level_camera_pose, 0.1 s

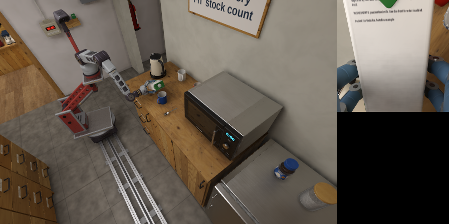R -211 973 1181, 82 0 57, 27 88 -39, 53, tips 18 -34 146, 18 35 146, -18 36 147, -18 -34 146. Base. Camera 1978, -7 75 65, 100 9 0
R447743545582500557527588461053t500500500i500500500m500500500r500500500 B500500500

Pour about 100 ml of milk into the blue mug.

R448743545582500557519594473039t500512498i500481496m500480496r500517497
